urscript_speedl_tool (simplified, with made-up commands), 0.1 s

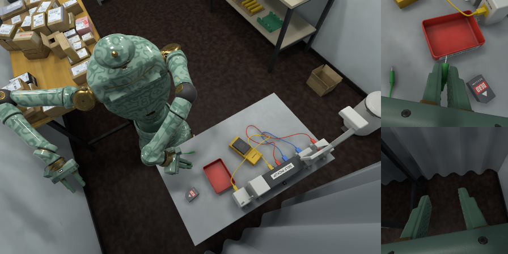R -622 926 170, 43 67 -61, -82 0 -58, 40. L -115 956 264, 66 75 -2, -5 2 -100, 10. Base. Camera 1104, -10 90 43, 99 11 0

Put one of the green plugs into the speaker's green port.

right: speedl(in_tool([0.000, 0.000, 0.000, 0.00, 0.00, 0.00]), a=5)
right: rq_move(163)
left: speedl(in_tool([0.138, 0.018, 0.078, -0.51, 0.05, 0.44]), a=5)
left: rq_move(244)
set_base([0.000, 0.000, 0.00])
